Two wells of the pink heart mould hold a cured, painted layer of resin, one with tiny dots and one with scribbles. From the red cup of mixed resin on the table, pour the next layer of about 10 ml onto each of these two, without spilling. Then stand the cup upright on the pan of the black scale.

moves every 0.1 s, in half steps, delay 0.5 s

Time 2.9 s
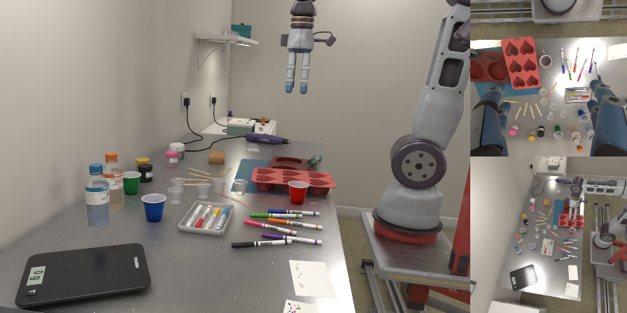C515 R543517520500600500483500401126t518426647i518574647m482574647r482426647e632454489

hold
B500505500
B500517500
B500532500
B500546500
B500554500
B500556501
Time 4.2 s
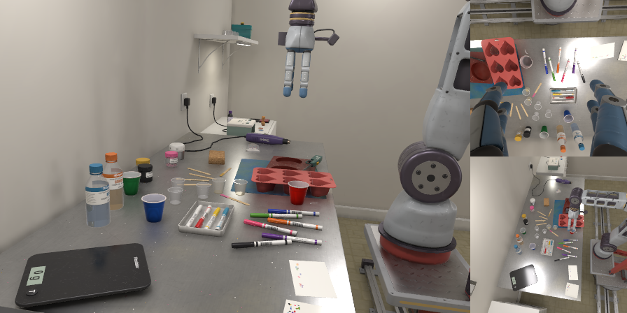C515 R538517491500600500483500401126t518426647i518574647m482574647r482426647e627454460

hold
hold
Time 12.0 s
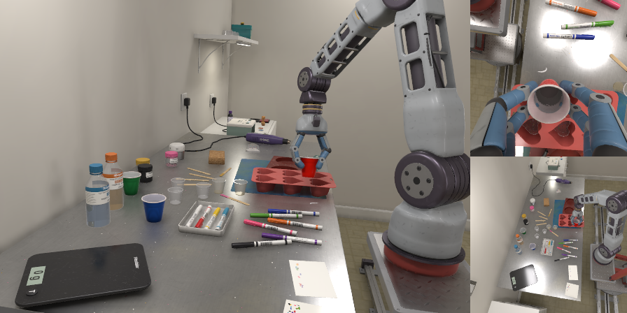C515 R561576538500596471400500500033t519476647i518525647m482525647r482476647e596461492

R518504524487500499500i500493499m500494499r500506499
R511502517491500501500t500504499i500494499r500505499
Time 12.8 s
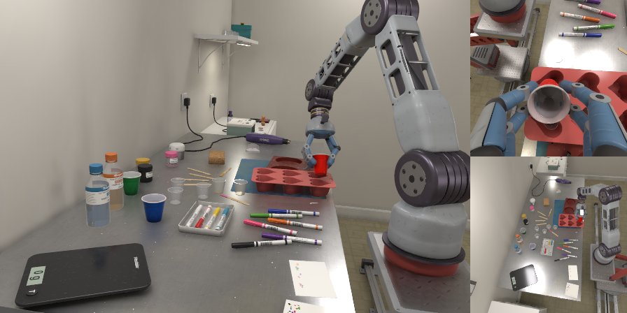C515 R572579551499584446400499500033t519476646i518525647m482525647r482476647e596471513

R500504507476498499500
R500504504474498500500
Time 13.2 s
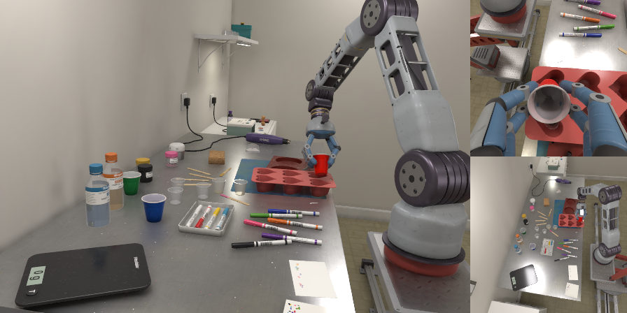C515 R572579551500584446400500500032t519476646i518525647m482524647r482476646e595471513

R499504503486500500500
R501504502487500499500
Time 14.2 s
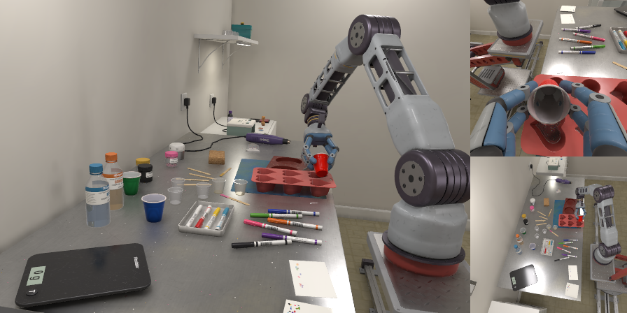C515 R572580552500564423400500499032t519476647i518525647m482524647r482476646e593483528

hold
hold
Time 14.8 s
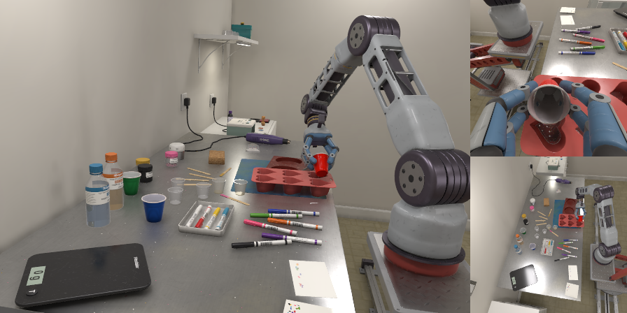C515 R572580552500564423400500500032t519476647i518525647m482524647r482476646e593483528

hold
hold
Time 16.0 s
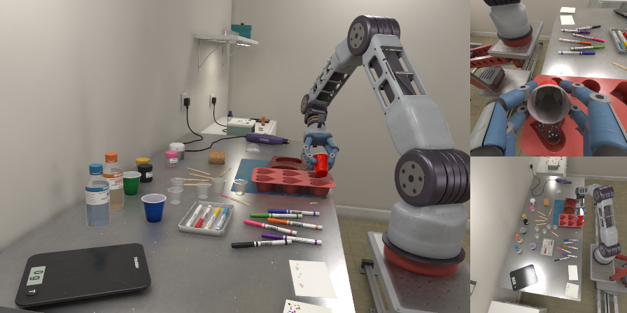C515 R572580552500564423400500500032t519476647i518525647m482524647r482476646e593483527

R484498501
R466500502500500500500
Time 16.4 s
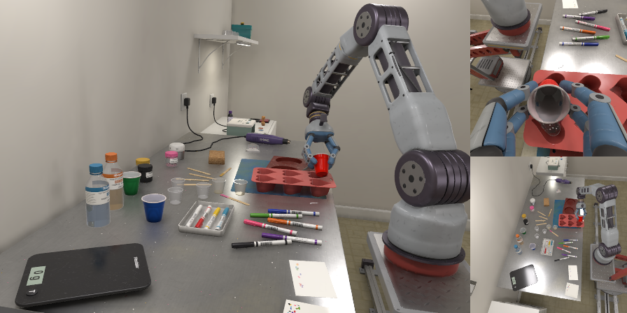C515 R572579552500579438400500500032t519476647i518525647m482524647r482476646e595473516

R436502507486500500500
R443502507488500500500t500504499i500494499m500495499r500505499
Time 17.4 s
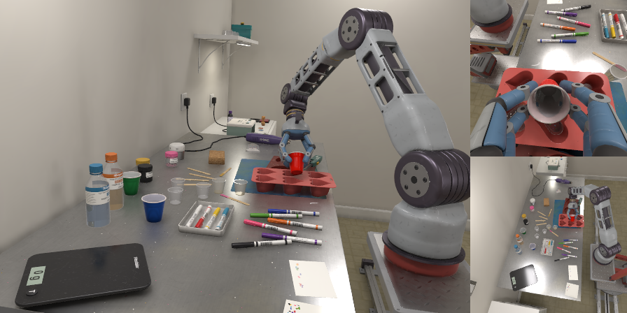C515 R551579554500576436400501500033t519476647i518525647m482524647r482476647e584481522

hold
hold
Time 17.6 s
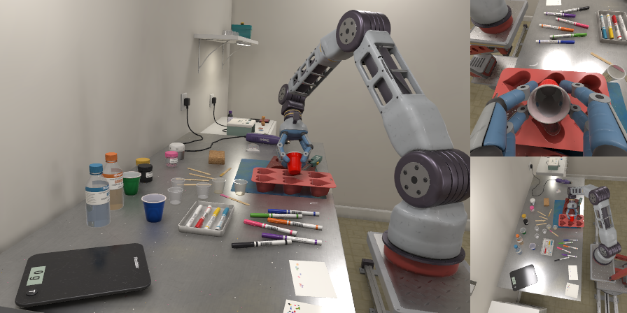C515 R551579554500576435400500500033t519476647i518525647m482524647r482476647e584481522

hold
hold
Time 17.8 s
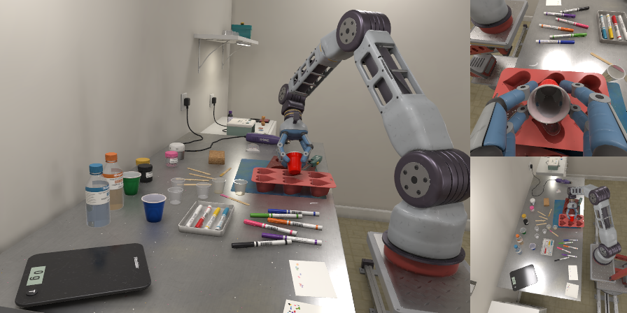C515 R551579554500576435400500500033t519476647i518525647m482524647r482476647e584481522

hold
hold
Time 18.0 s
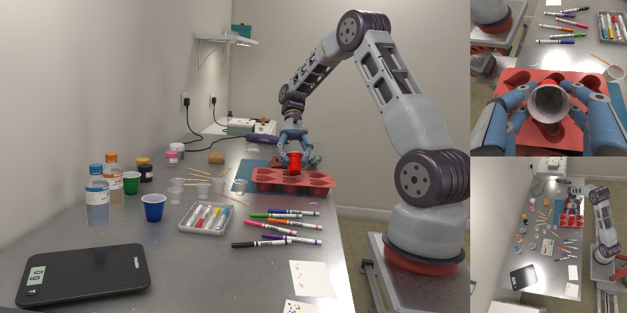C515 R551579554500576435400500500033t519476647i518525647m482524647r482476647e584481522

hold
hold
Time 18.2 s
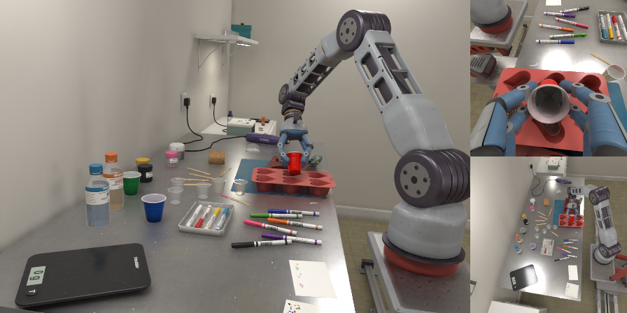C515 R551579554500576435400500500033t519476647i518525647m482524647r482476647e584481522

hold
hold
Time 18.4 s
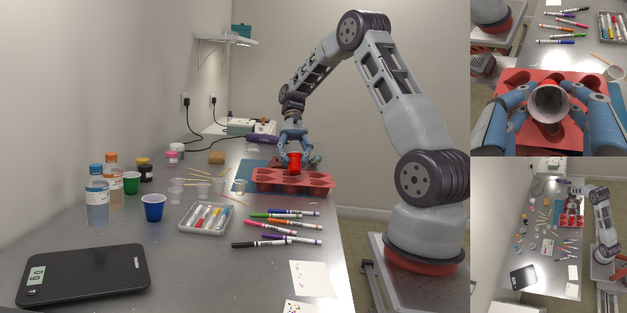C515 R551579554500576435400500500033t519476647i518525647m482524647r482476647e584481522

hold
hold
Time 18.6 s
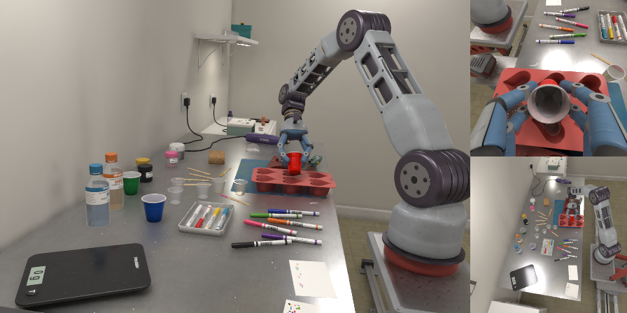C515 R551579554500576435400500500033t519476647i518525647m482524647r482476647e584481522

hold
hold
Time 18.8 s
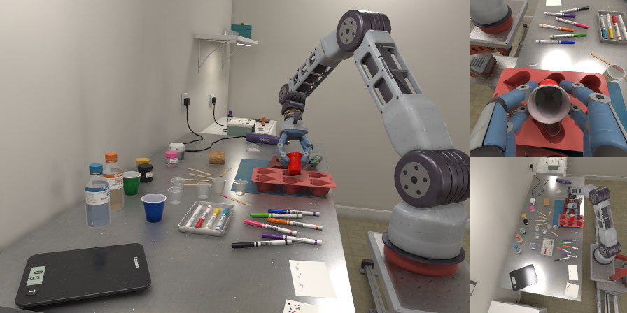C515 R551579554500576435400500500033t519476647i518525647m482524647r482476647e584481522

hold
hold
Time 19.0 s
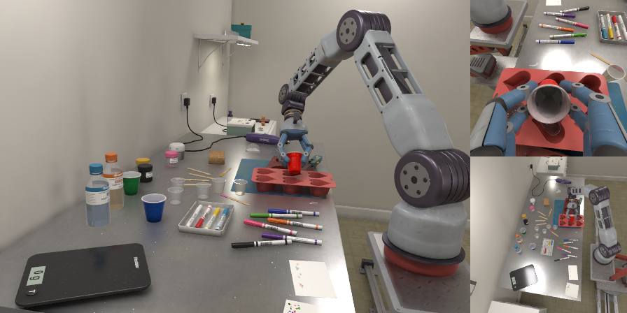C515 R551579554500576435400500500033t519476647i518525647m482524647r482476647e584481522

hold
hold
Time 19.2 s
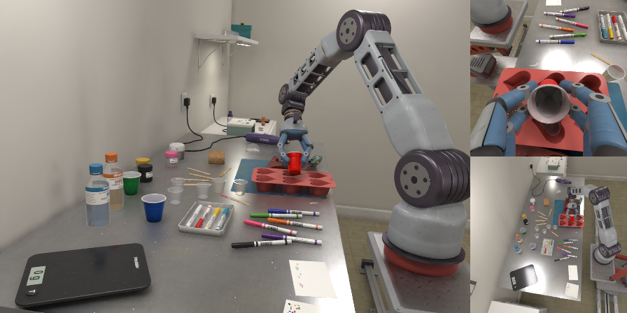C515 R551579554500576435400500500033t519476647i518525647m482524647r482476647e584481522

hold
hold
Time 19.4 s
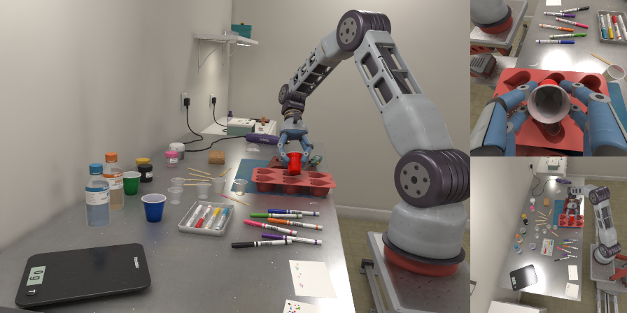C515 R551579554500576435400500500033t519476647i518525647m482524647r482476647e584481522

hold
hold
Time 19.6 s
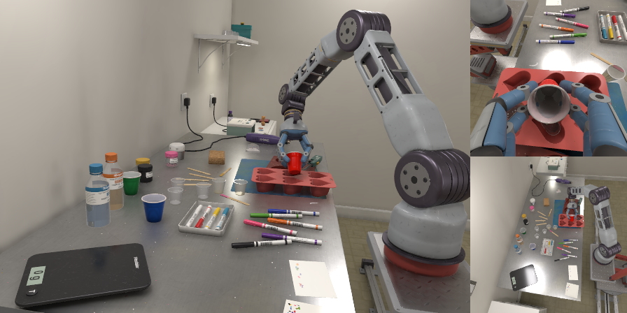C515 R551579554500576435400500500033t519476647i518525647m482524647r482476647e584481522

hold
hold
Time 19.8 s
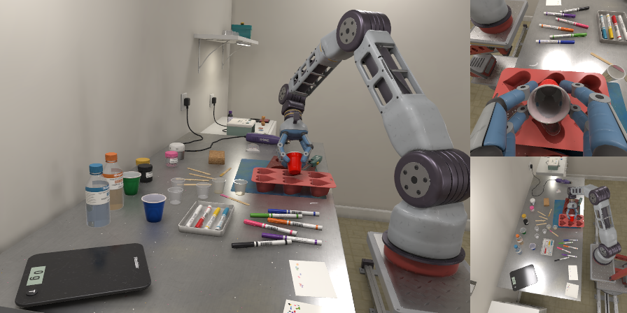C515 R551579554500576435400500500033t519476647i518525647m482524647r482476647e584481522

hold
hold
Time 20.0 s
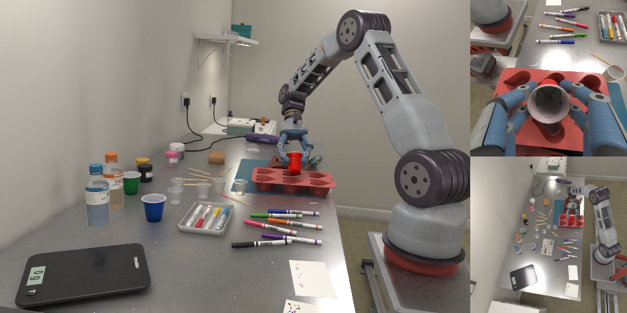C515 R551579554500576435400500500033t519476647i518525647m482524647r482476647e584481522

hold
hold
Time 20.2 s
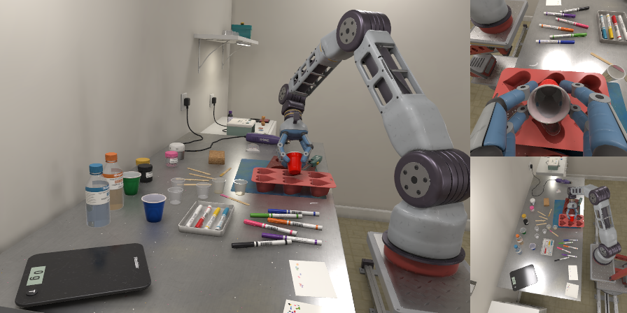C515 R551579554500576435400500500033t519476647i518525647m482524647r482476647e584481522

hold
R501502502488500500500
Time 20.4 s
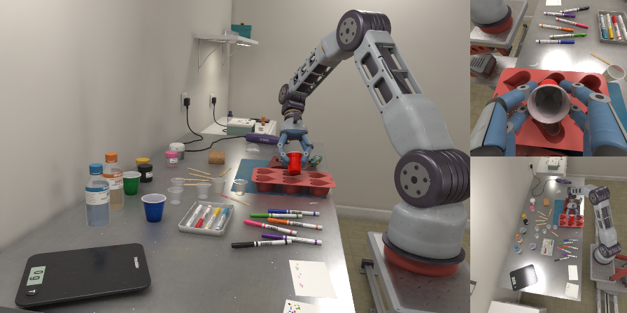C515 R551579554500576435400500500033t519476647i518525647m482524647r482476647e584481522

R501504502477502500500
R500506504472502501500
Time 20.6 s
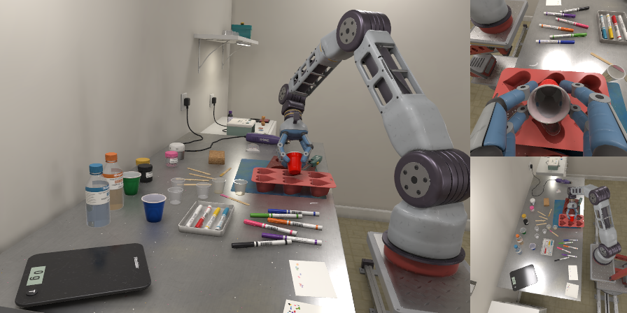C515 R551579554500576435400500500033t519476647i518525647m482524647r482476647e584481522

R500504504477500500500
R500506504482500502500
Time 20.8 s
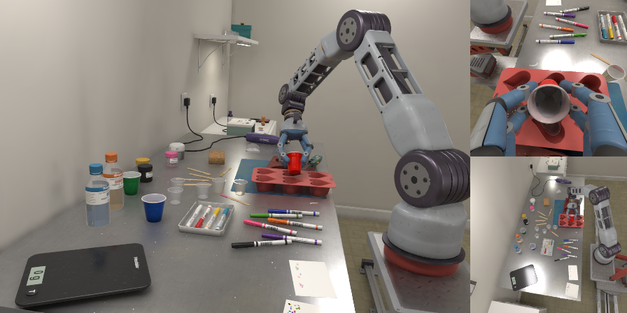C515 R551579554500576435400500500033t519476647i518525647m482524647r482476647e584481522

R499504503487500501500
R500502500488500500500
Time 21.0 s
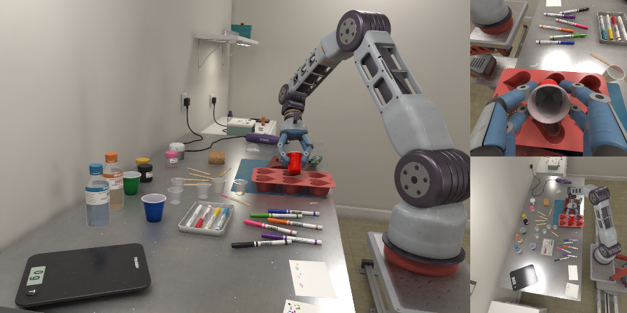C515 R551580554500573431400500500033t519476647i518525647m482524647r482476647e583484526

R500502500490500499500
hold
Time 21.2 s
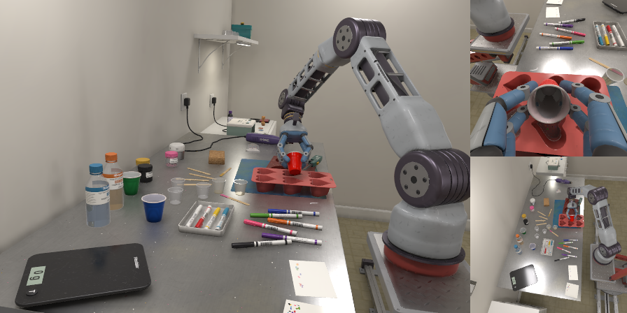C515 R551580554500566425400500501033t519476647i518525647m482524647r482476647e583488530

R498502501496500500500
hold
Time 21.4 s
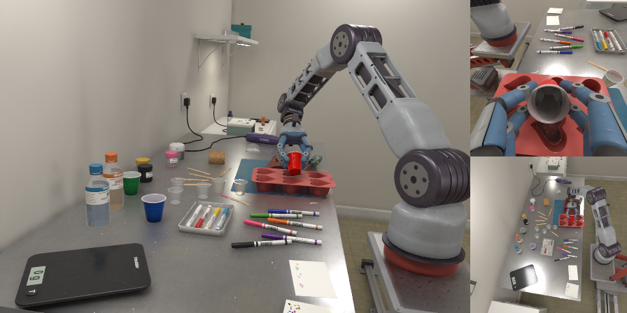C515 R551580554499561421400499501033t519476647i518525647m482524647r482476647e582491532

hold
hold
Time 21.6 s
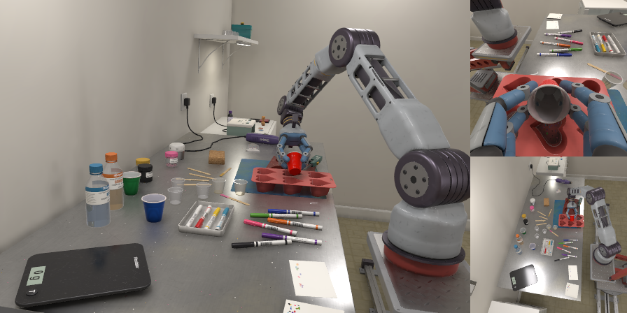C515 R551580554499558419400500500033t519476647i518525647m482524647r482476647e582493533

hold
hold
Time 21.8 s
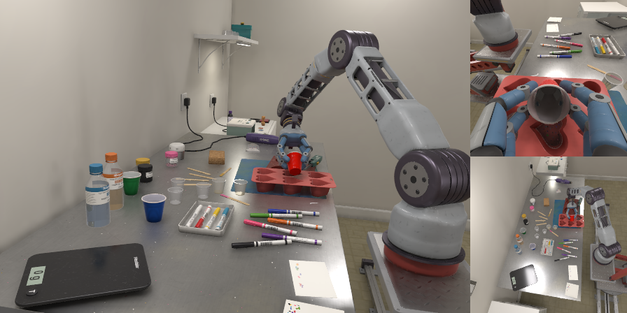C515 R551580554499557418400500500033t519476647i518525647m482524647r482476647e582493534

hold
hold
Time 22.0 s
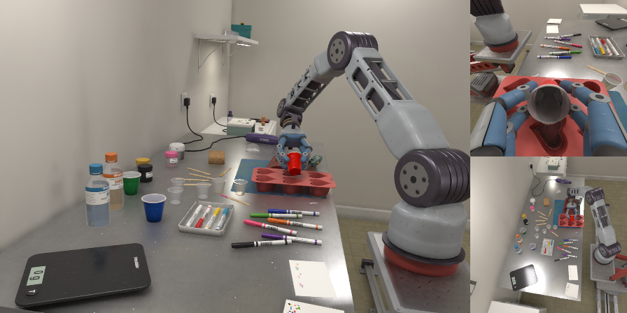C515 R551581555499556417400500500033t519476647i518525647m482524647r482476647e582494534

hold
hold
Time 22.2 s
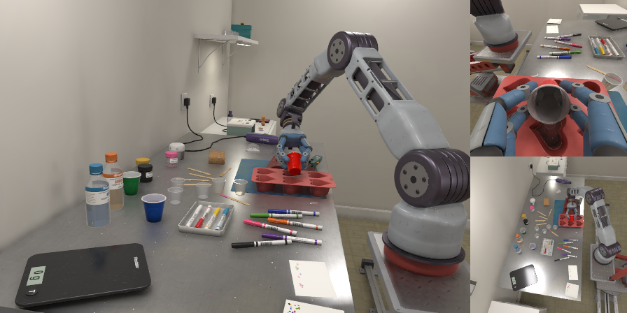C515 R551580554499556417400500500033t519476647i518525647m482524647r482476647e582494534

hold
hold
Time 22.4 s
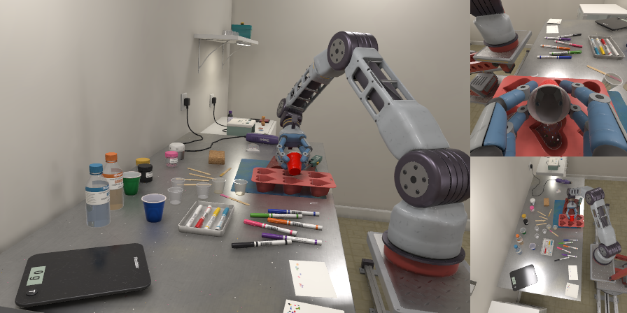C515 R551580554499556417400500500033t519476647i518525647m482524647r482476647e582494534

hold
hold
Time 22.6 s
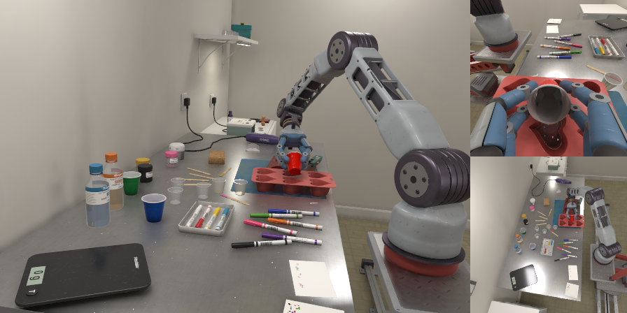C515 R551580554499556417400500500033t519476647i518525647m482524647r482476647e582494534

hold
hold
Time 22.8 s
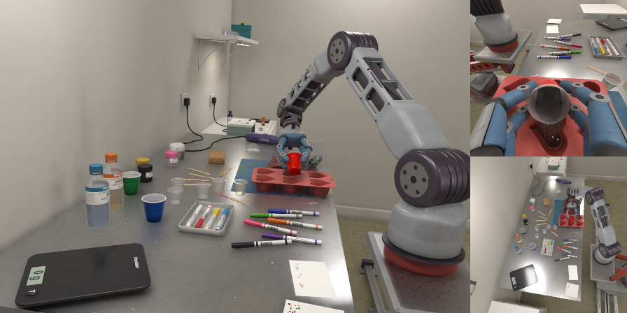C515 R551580554499556417400500500033t519476647i518525647m482524647r482476647e582494534

hold
hold
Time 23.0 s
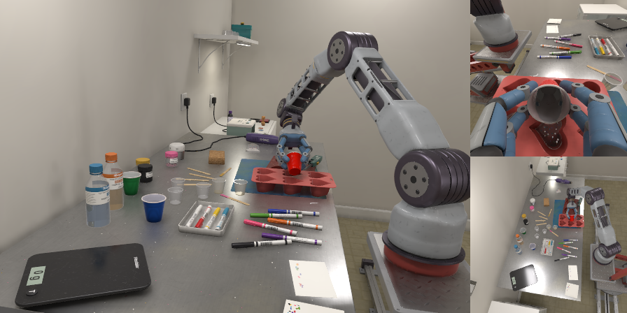C515 R551580554499556417400500500033t519476647i518525647m482524647r482476647e582494534

R502496499509500499500
R501494497521498499500
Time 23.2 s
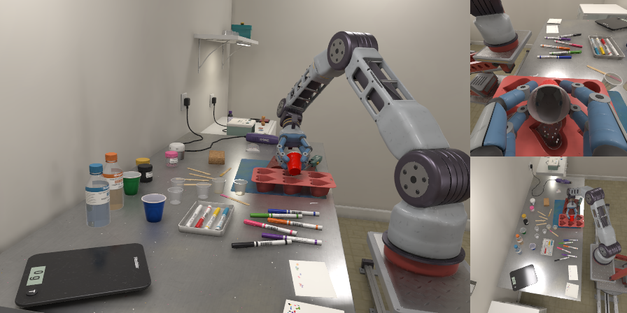C515 R551580554499556417400500500033t519476647i518525647m482524647r482476647e582494534

R501490494529498498500
R500492496535500499500
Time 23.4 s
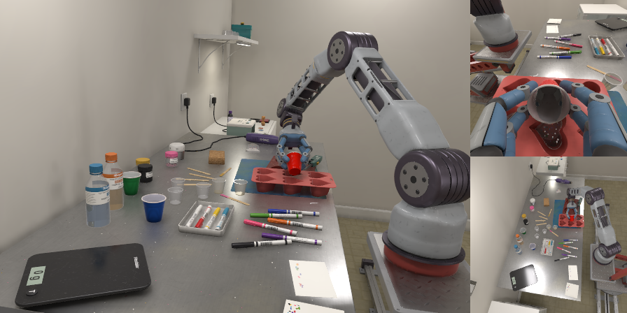C515 R551580554499556417400500500033t519476647i518525647m482524647r482476647e582494534

R501492494533500500500
R500494496531500500500i500493498m500494498r500506498
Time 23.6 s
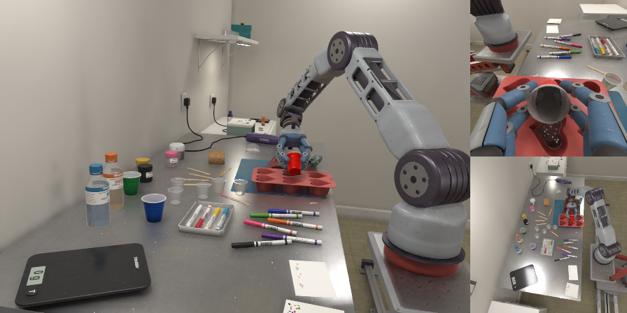C515 R551580554499556417400500500033t519476647i518525647m482524647r482476647e582494534

R501496497528500499500i500494498
R501494497526500500500i500493498
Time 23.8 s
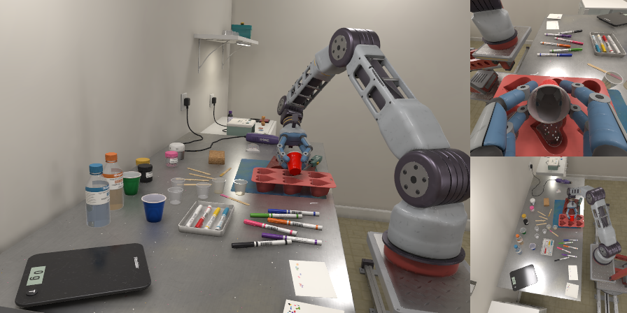C515 R551580554500564423400500500033t519476647i518525647m482524647r482476647e582488529

R499496498523500500500i500494499r500505499
R501494497522500501500r500506499
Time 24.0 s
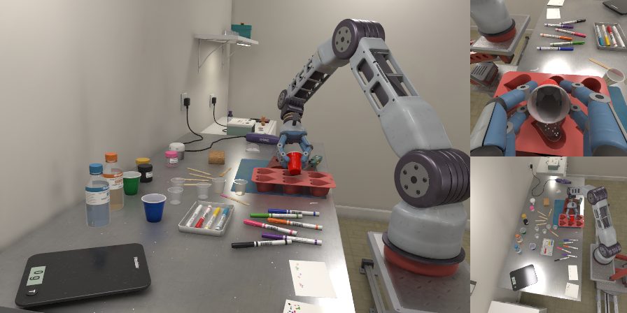C515 R551579554500571429400500500033t519476647i518525647m482524647r482476647e583485526

R501494497522500501500r500505499
R499494498523500500500
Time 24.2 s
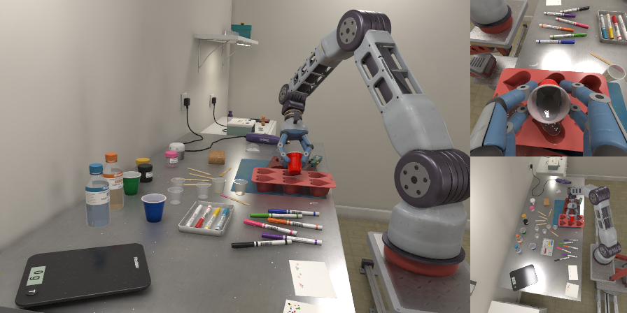C515 R551579554500580440400500500032t519476647i518525647m482524647r482476646e585478519

R500496500521500499500i500494498
R502494499519500500500
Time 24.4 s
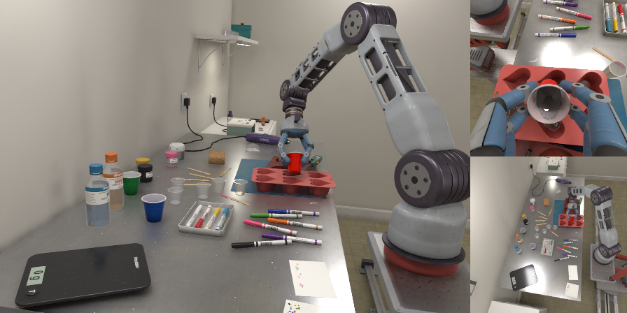C515 R551579554500585447400500500032t519476647i518525647m482524646r482476646e586475514

R500494500519500500500
R499494498519500500500
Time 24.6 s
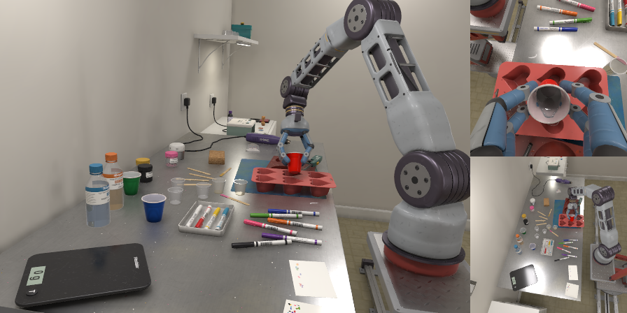C515 R551578554500589454400500500033t519476647i518525647m482524646r482476646e587472510

R499494498516500499500
R500494500514500500500
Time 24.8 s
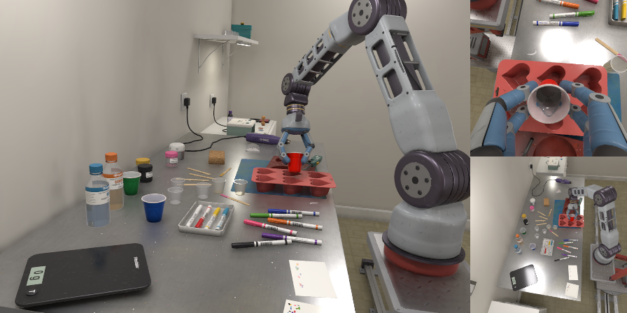C515 R551578554500592462400500500033t519476647i518525647m482524646r482476646e588469507

R500496500512500500500
R499496498510498501500
